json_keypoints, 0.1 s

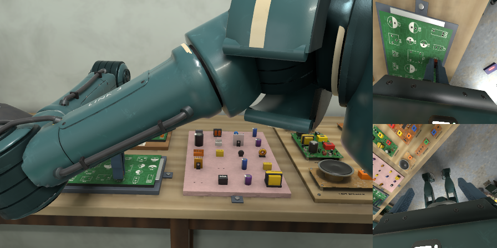R 351 -27 372, 0 0 -100, 0 -100 0, 110. L 139 577 27, 0 0 -100, -86 -51 0, 7. Base. Camera -282 120 372, 78 52 -36, 55 -83 0
{"right": {"points": [351.3, -27.1, 491.6, 351.4, 38.1, 371.7, 351.2, -91.9, 371.5]}, "left": {"points": [138.5, 577.4, 146.7, 127.0, 570.5, 26.7, 150.0, 584.2, 26.7]}, "base": [0.0, 0.0, 0.000]}

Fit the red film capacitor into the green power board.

{"left": {"points": [138.6, 577.3, 143.8, 130.0, 572.2, 23.8, 147.1, 582.5, 23.8]}, "base": [-0.1, -0.1, 0.000]}
